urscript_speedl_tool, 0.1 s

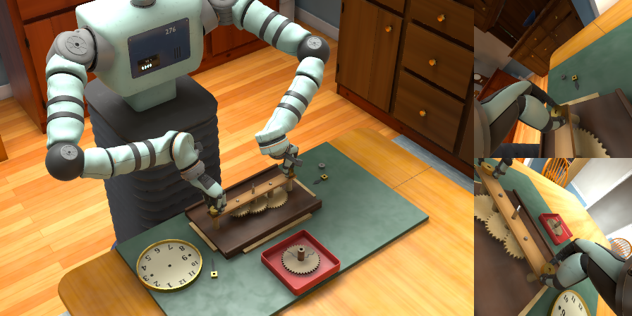R -97 1162 1207, 0 100 2, 81 1 -59, 11, tips 14 24 104, 12 56 105, 5 38 53. L 112 1163 1355, -1 100 0, -44 0 -90, 11, tips 12 -23 104, 12 -55 105, 5 -38 52. Base. Camera 1264, -2 63 77, 100 3 0

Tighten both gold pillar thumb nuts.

speedl(in_tool([-0.001, -0.008, -0.002, 0.00, -0.07, 2.08]), a=5) # right
rq_move(255) # right
set_thumb([0.000, 0.000, 0.000]) # right
set_index([0.000, 0.000, 0.000]) # right
set_middle([0.000, 0.000, 0.000]) # right
speedl(in_tool([0.000, 0.000, 0.000, 0.01, -0.03, 2.06]), a=5) # left
rq_move(255) # left
set_thumb([0.000, 0.000, 0.000]) # left
set_index([0.000, 0.000, 0.000]) # left
set_middle([0.000, 0.000, 0.000]) # left
set_base([0.000, 0.000, 0.00])
